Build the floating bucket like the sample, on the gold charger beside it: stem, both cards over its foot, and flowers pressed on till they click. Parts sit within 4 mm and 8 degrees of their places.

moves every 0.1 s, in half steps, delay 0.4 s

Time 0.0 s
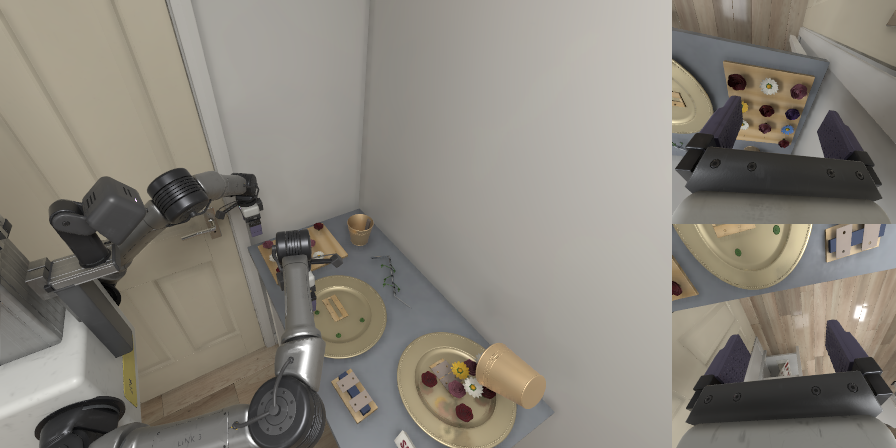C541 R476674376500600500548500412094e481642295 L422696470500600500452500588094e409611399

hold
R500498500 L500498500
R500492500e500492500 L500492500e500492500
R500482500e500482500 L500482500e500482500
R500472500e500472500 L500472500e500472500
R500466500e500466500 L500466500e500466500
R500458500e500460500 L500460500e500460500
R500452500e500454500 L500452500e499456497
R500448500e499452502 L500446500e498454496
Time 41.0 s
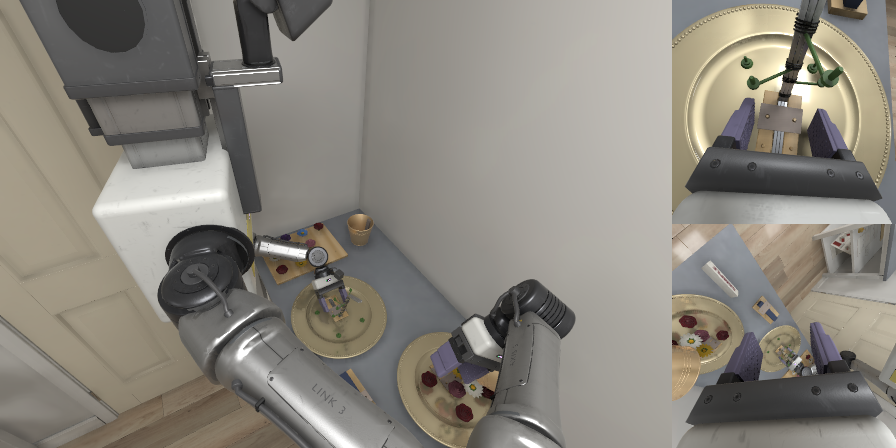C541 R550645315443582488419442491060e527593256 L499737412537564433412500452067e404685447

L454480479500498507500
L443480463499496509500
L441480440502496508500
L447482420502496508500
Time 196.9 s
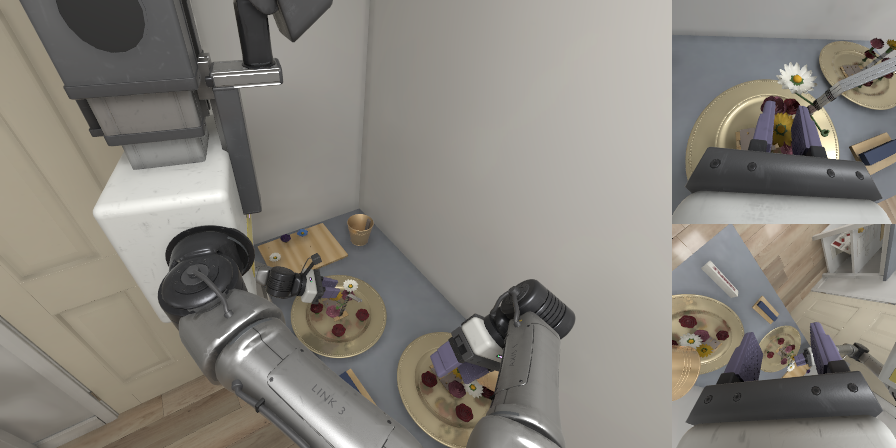C541 R550645315443582488419442491060e527594256 L500708408590541517519500402019e385679436

L498514499
hold
hold
L496514499
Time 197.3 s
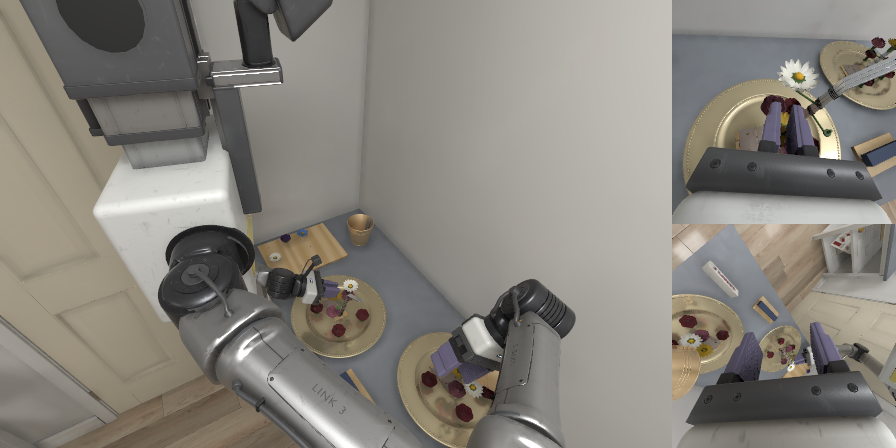C541 R550645315443582488419442491060e527593256 L500710408590540517519500402012e386679436

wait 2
L496510499
L494506501
L488498500
L482490498
L473484494
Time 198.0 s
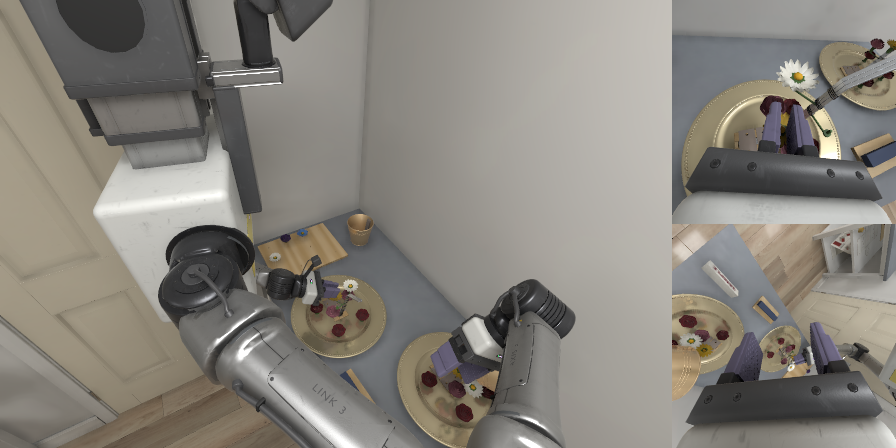C541 R550645315443582488419442491060e527594256 L500710408590539517519500402012e386679436

L466484494
L462492504500494500500
L462500518500488500540
L460510539499480502540
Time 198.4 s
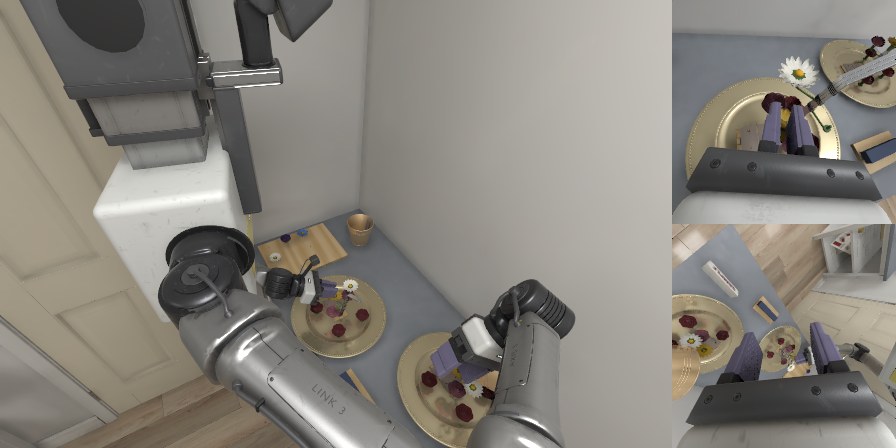C541 R550645315443582488419442491060e527594256 L498709408590540517519500402012e384679436

L456518557499474502540
L447522570497466501540
L441526576499462502533
L440526578498460503500e468476491
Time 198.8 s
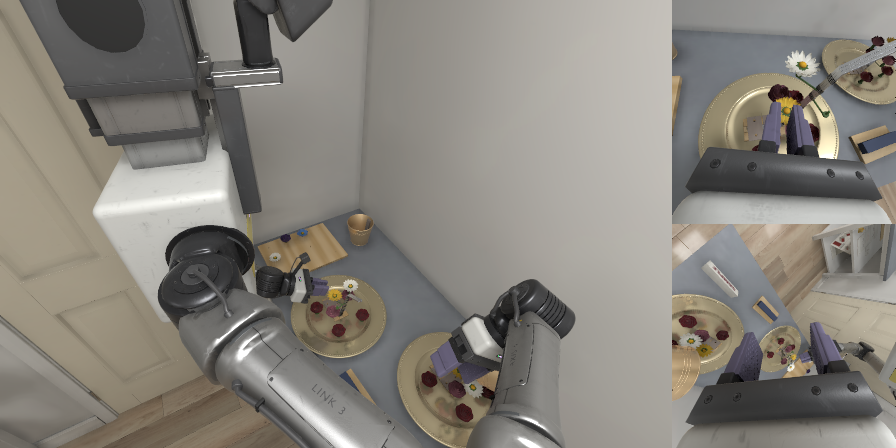C541 R550645315443582488419442491060e527593256 L490707409589541521523500403012e377675435

L440526580498460503500
L439526579499460502500
L438526577499460502500
L439526575499460502500
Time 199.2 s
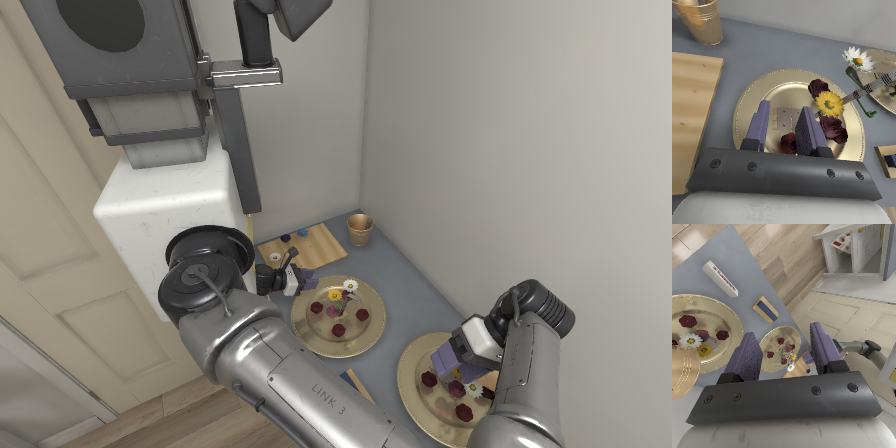C541 R550645315443582488419442491060e527593256 L480711422582542539544499410038e369669433

L438526577498460503500
L438526577498462503500
L438526577498462503500e493492493
L436526576499460502500e494494494
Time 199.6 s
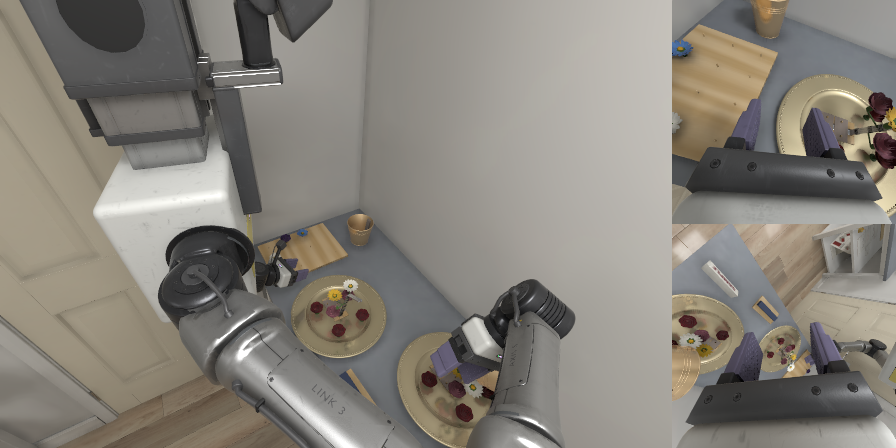C541 R550645315443582488419442491060e527594256 L467717438567544560567498426053e363664431

L438524574499460502500
L441524569499464502500
L448522562498468503500
L461516546499476502500
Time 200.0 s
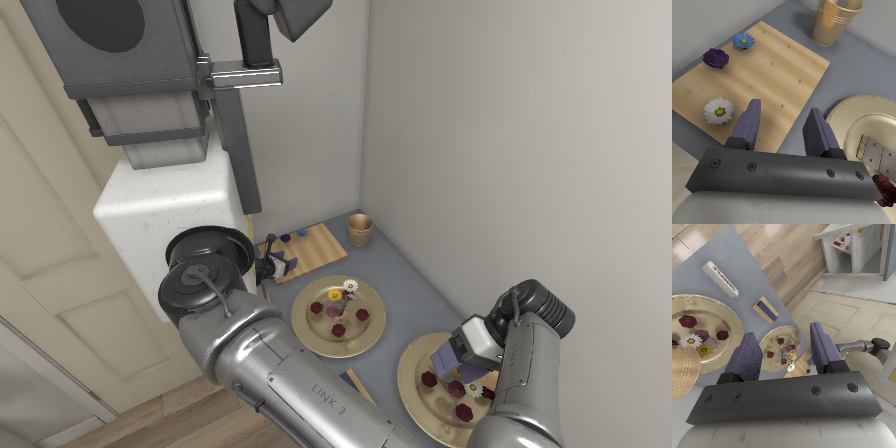C541 R550645315443582488419442491060e527594256 L454722454547546575585499447053e361662429

L476510530499484502500
L487504516
hold
L500500500
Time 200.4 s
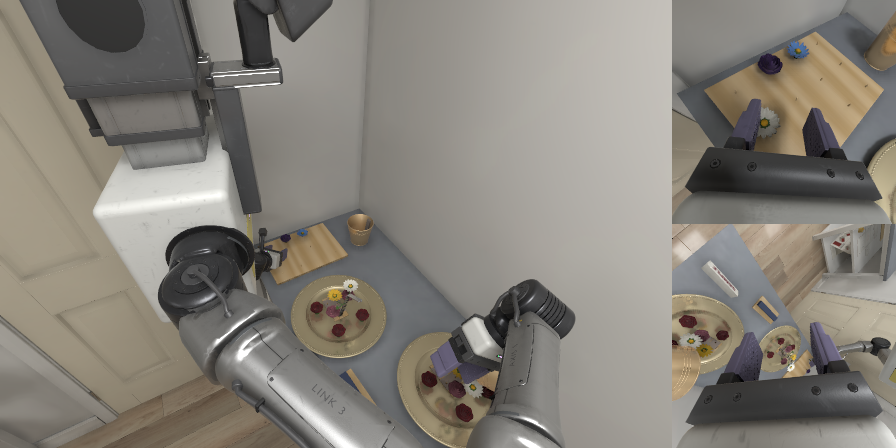C541 R550645315443582488419442491060e527594256 L442727469526547584596499471053e360661427

hold
hold
hold
L500506500500498500500
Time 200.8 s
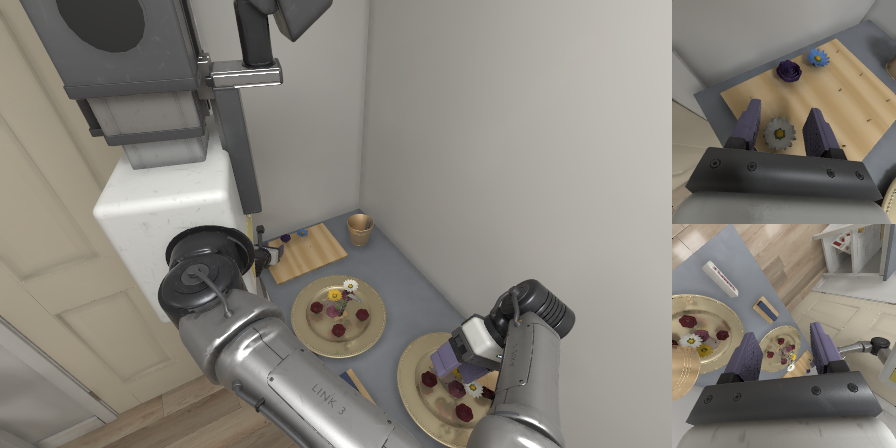C541 R550645315443582488419442491060e527594256 L438728473520548586597500478053e361662427

L501514498
L501522498
L501528498e514512504
L501530498e514512504
L501526498501498498500e512512503
L499518497
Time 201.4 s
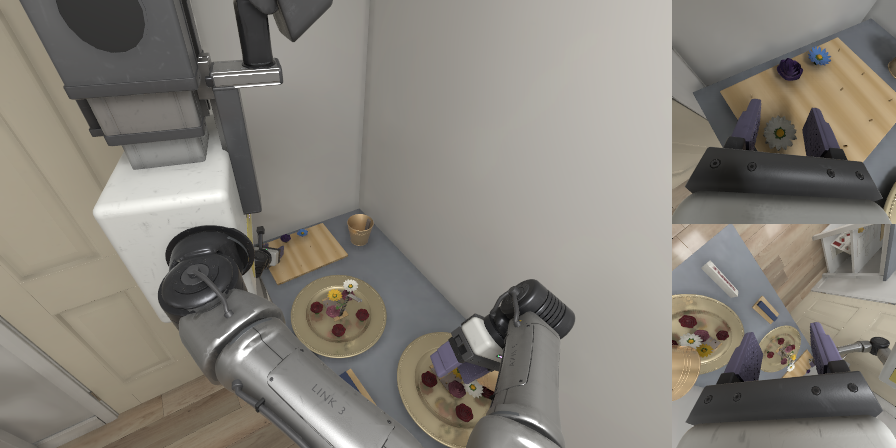C541 R550645315443582488419442491060e527594256 L438729473519548586598500478053e362662426

L498510499500500500500
hold
hold
L502500501
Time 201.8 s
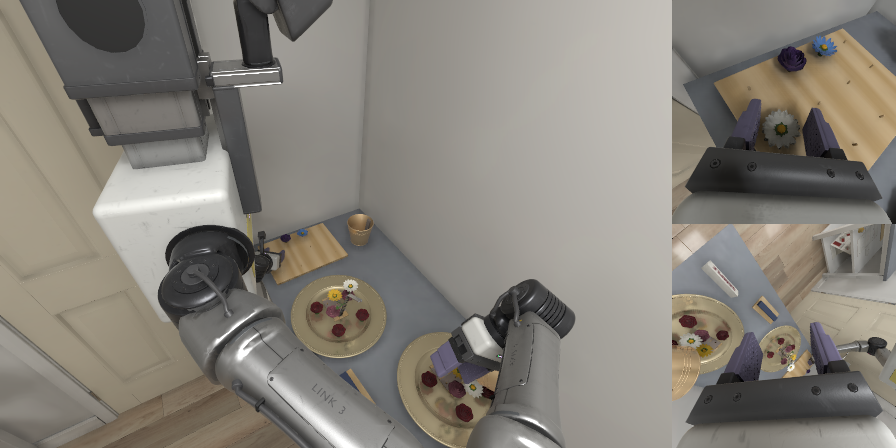C541 R550645315443582488419442491060e527594256 L438735473519547586598500479053e364665427

hold
L500500500500500500487
hold
hold
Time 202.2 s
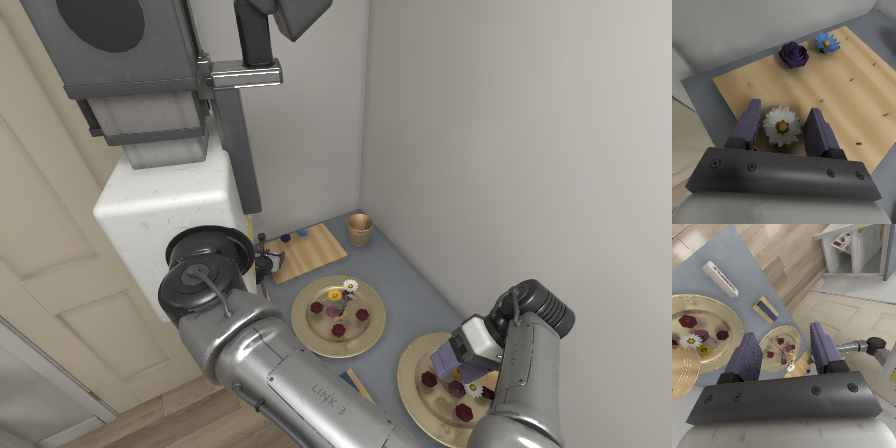C541 R550645315443582488419442491060e527594256 L438736472519547586598500479053e365665427

hold
hold
hold
hold
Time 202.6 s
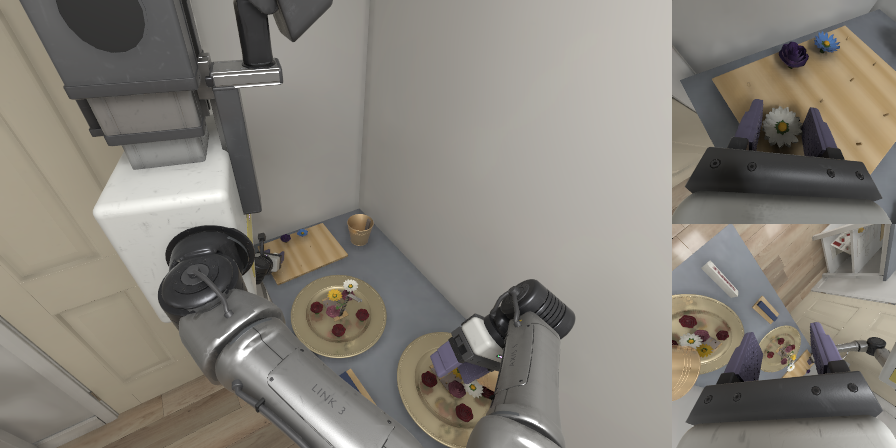C541 R550645315443582488419442491060e527594256 L438736472519547586598500479047e365665427

L500500500500500500497
hold
L500500500500500500496
L500500500500500500509
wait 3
L500500500500500500490
hold
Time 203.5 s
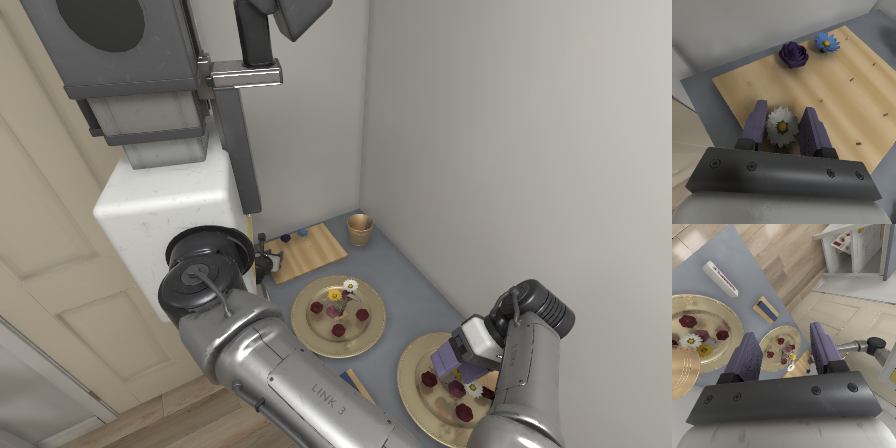C541 R550645315443582488419442491060e527594256 L438736472519547586598500479041e365665427

hold
hold
hold
L500500500500500500518
hold
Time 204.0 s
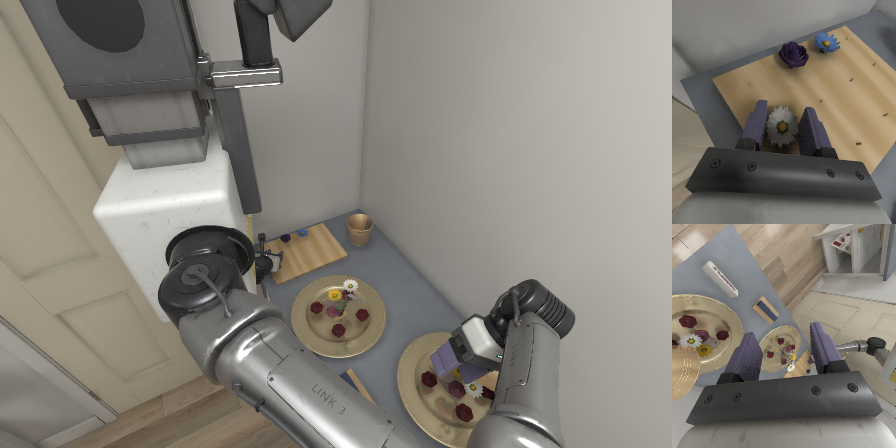C541 R550645315443582488419442491060e527594256 L438736472519547586598500479040e365665427

hold
hold
hold
hold
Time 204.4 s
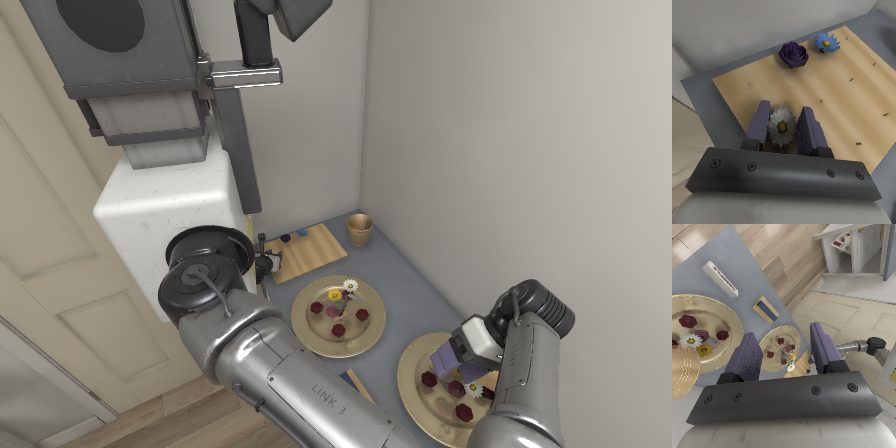C541 R550645315443582488419442491060e527594256 L438736472519547586598500479034e365665427

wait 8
L500500500500500500488
hold
hold
hold
hold
hold
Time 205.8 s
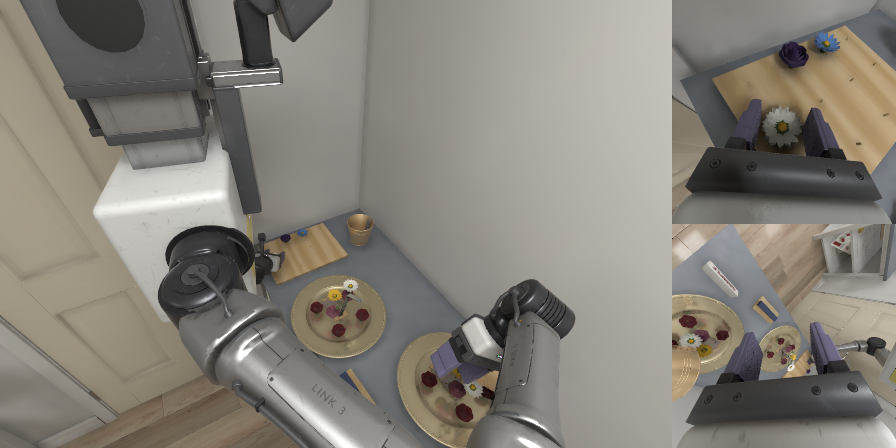C541 R550645315443582488419442491060e527594256 L438736472519547586598500479053e365665427

hold
hold
hold
hold
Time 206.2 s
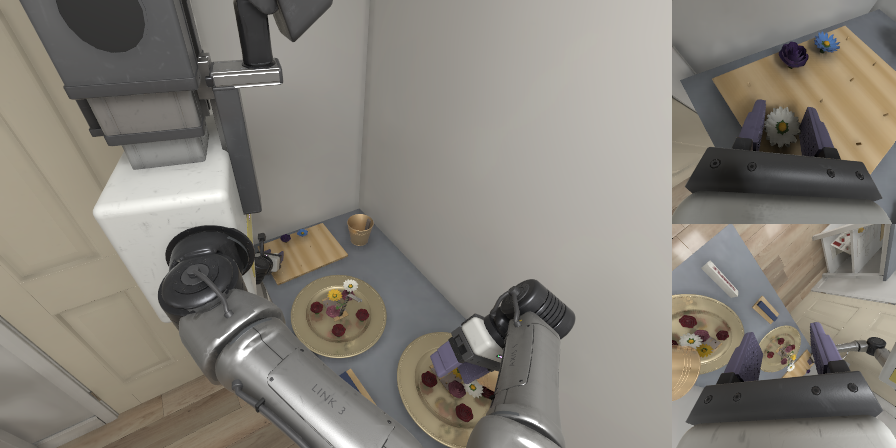C541 R550645315443582488419442491060e527594256 L438736472519547586598500479043e365665427

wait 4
L500496500
L500492500
L500488500
L500484500
L500486500
L500490500
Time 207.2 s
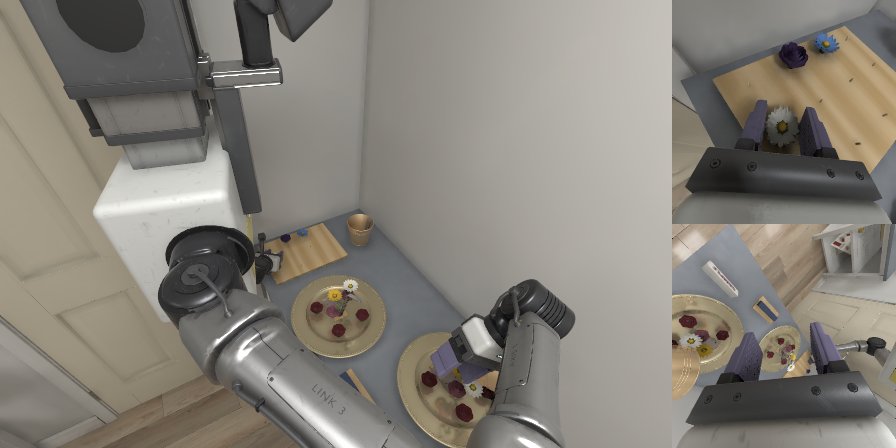C541 R550645315443582488419442491060e527594256 L438736472519547586598499479041e364665427

L500494500
hold
hold
hold
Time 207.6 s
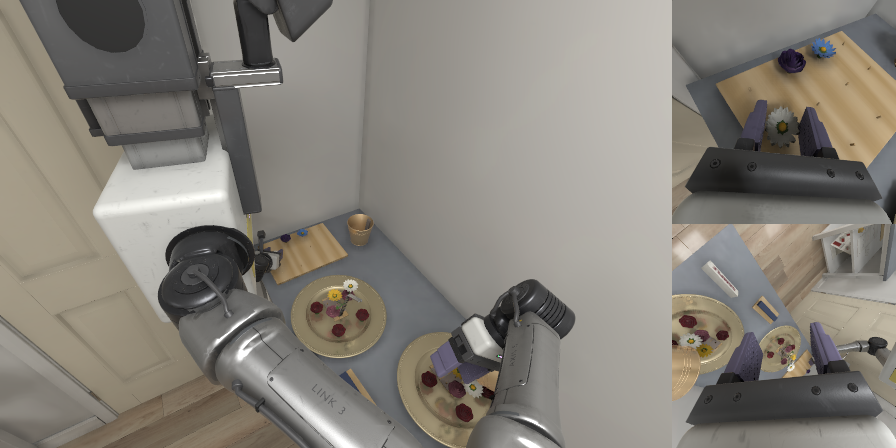C541 R550645315443582488419442491060e527594256 L438733472519547586598500479041e363664427

L500496500
L500492500
L500486500
L501482498
L508480488500504500500
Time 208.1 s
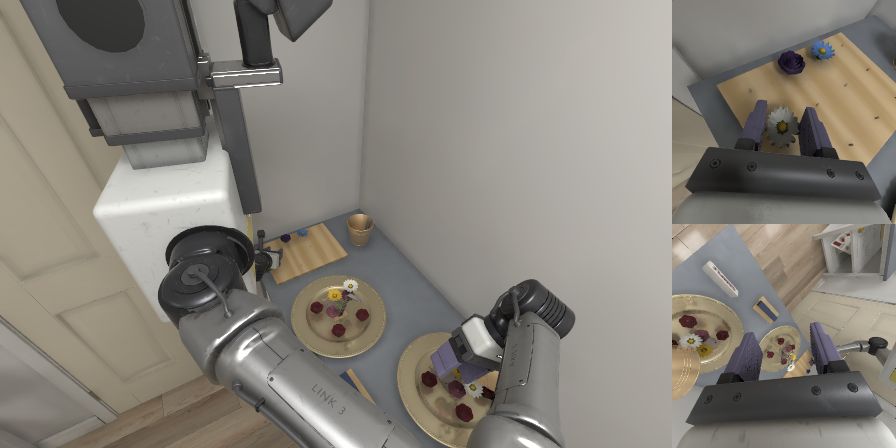C541 R550645315443582488419442491060e527594256 L438733472519547586598500479041e363664426

L516480475497510501500
L531480453494516501500
L543478435493524503500e497496498
L555474416493530503500e498498499
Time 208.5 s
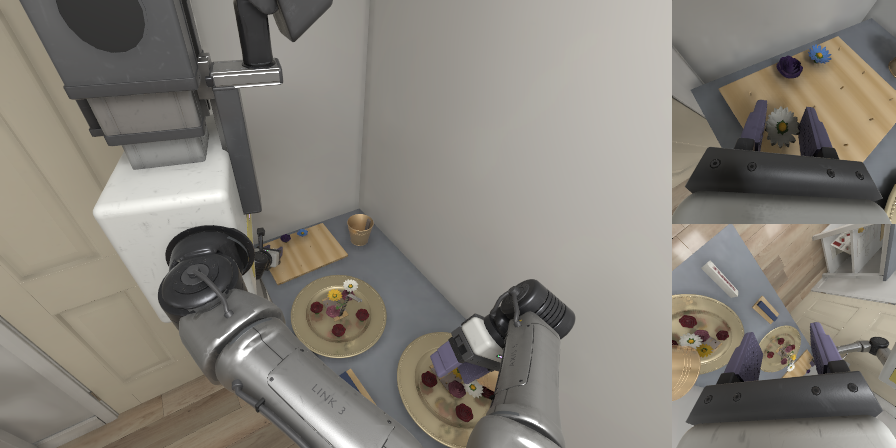C541 R550645315443582488419442491060e527594256 L439729472519547586598500479041e362663426

L559472410493534503500
L561470406494534501500
L561470403494536501500
L561470403496536499500
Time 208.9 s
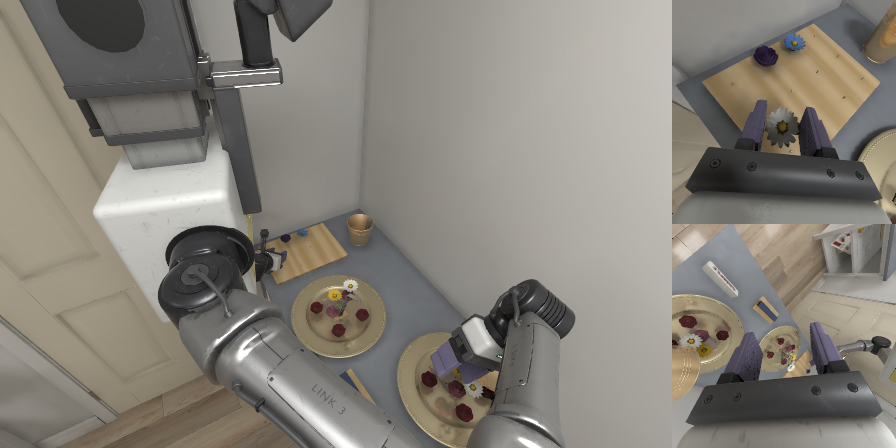C541 R550645315443582488419442491060e527594256 L446725461530551581594500466041e361662425

L562470405497536498500e517516497
L562468405498536499500e521520497
L562468405501538498500
L561468403502538497500
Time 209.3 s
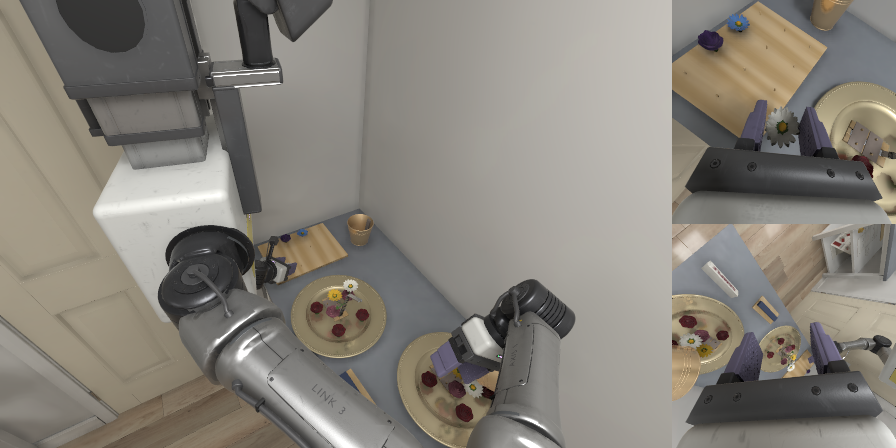C541 R550645315443582488419442491060e527594256 L458719441548555569582499443041e362662423

L561470403503536495500
L561470403503536495500
L561468403504536493500
L555470412504534493500
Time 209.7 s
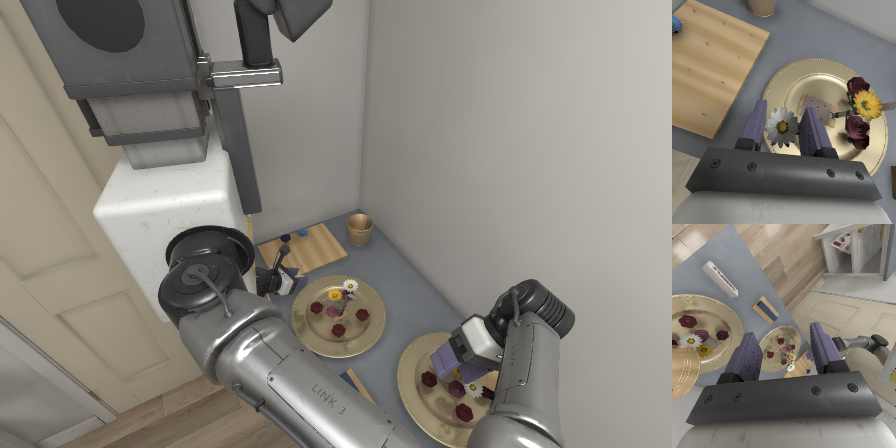C541 R550645315443582488419442491060e527594256 L471712421564554554565498424041e366666421

L547474421504532493500
L535482442503524495500
L522488462502514497500
L512494482501506498500
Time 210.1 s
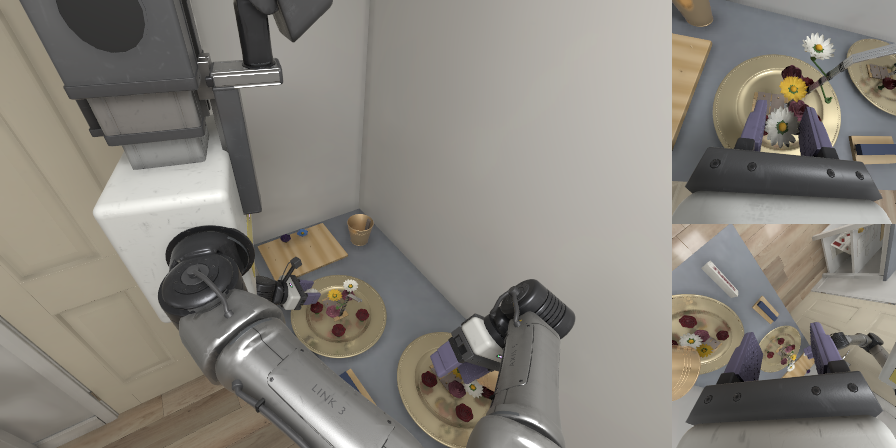C541 R550645315443582488419442491060e527594256 L485705399579549535541499409041e375672417

hold
hold
hold
L505500503
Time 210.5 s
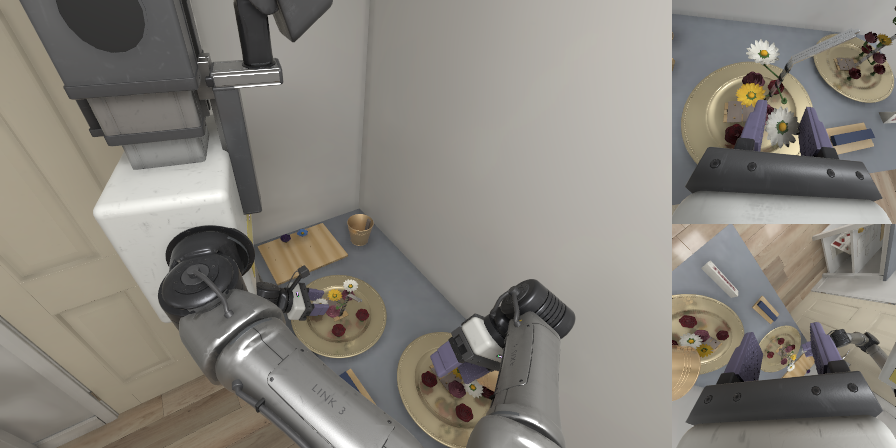C541 R550645315443582488419442491060e527594256 L490702390584547527530500405041e379674415

L514500504
L528500509e524516506
L539500513499502502500
L544500517
L542502513
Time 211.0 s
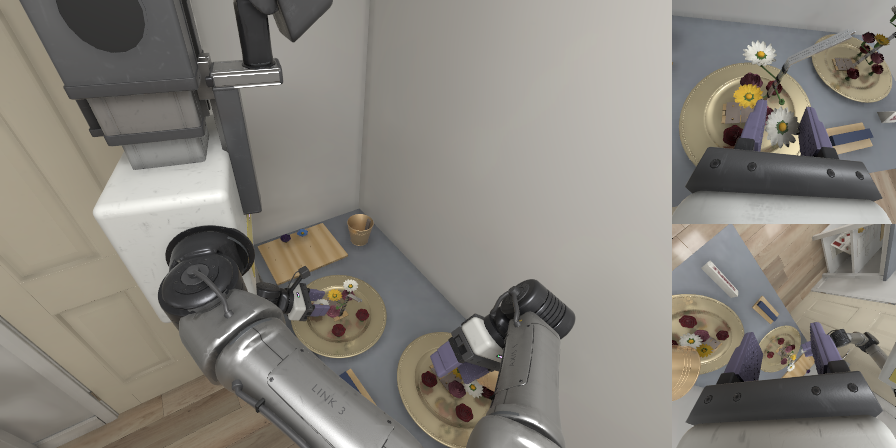C541 R550645315443582488419442491060e527594256 L491702391584547526530500405041e380675415

L531504508
L520504506
L508504503
hold
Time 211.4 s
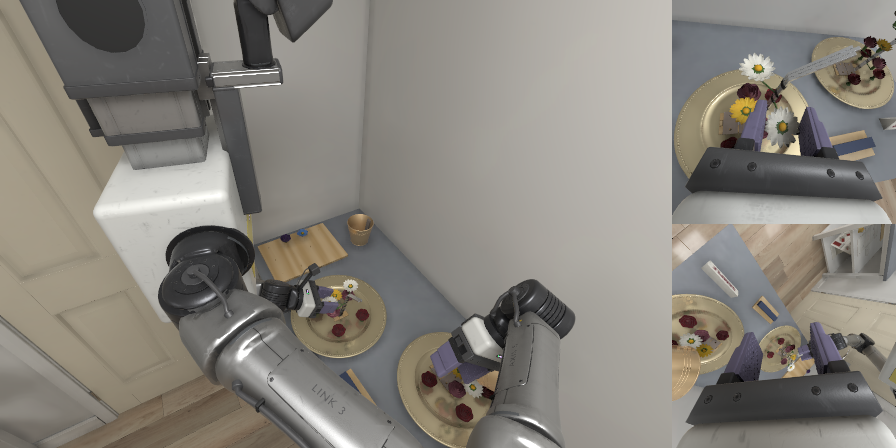C541 R550645315443582488419442491060e527594256 L498702393584547526529500404041e385678416

L500502500
hold
hold
hold
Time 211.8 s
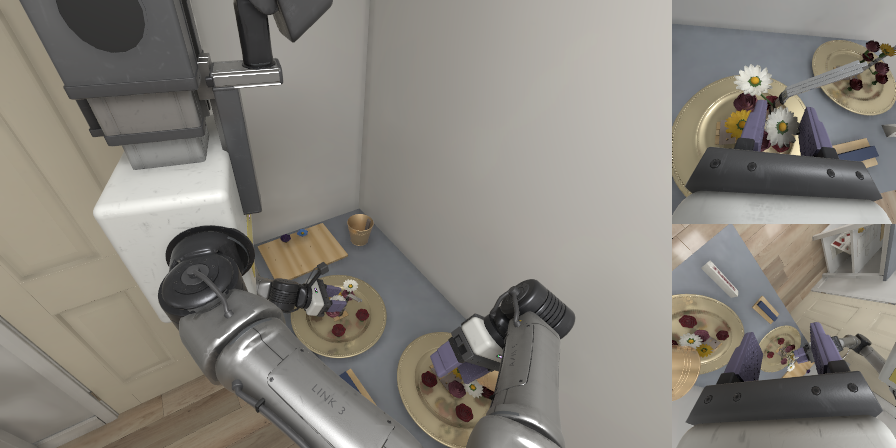C541 R550645315443582488419442491060e527594256 L503703394584547525529500404041e389680416

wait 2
L498504499
L498508499
L500512500
L500512500
L500510500
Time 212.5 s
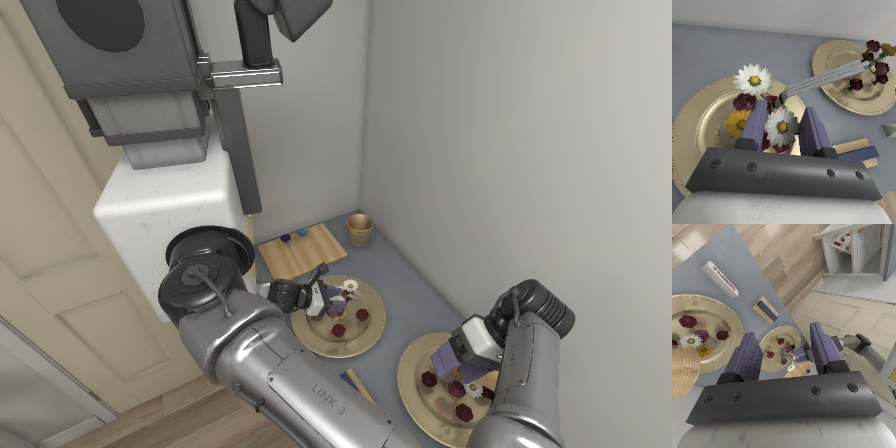C541 R550645315443582488419442491060e527594256 L503703394584547525529500404041e390680416

L500506500
hold
hold
hold
